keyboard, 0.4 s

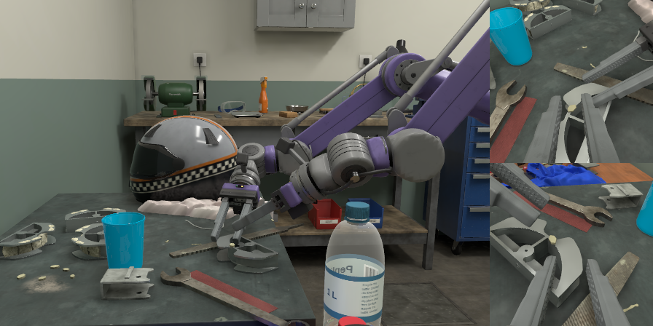R -37 311 879, -23 50 -83, -96 0 27, 35. L -2 264 823, -75 57 34, 42 0 91, 22. Camera 347, 0 18 98, 100 -1 0

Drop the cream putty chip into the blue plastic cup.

R> x34 L> a10 f23 w3
